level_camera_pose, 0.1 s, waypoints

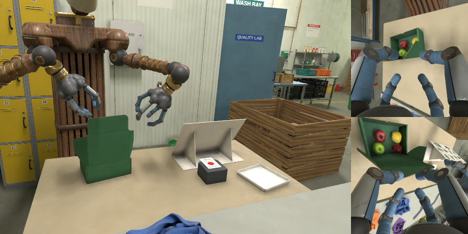R -364 302 1041, 51 81 30, 86 -43 -28, 46, tips 0 -33 179, 33 0 179, 0 33 179, -33 0 179. L -138 355 1146, -59 79 19, 43 11 90, 72, tips 0 46 179, 46 0 179, 0 -46 179, -46 0 179. Base. Camera 682, 2 29 96, 100 -5 0
R409576510551581530586457472046t500500500i500500500m500500500r500500500 L466589537441579519543511590072t500500500i500500500m500500500r500500500 B500500500

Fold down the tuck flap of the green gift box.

R420576514560571537580452463047t500499500i499500500m500499500 L466591529427563527541509591072
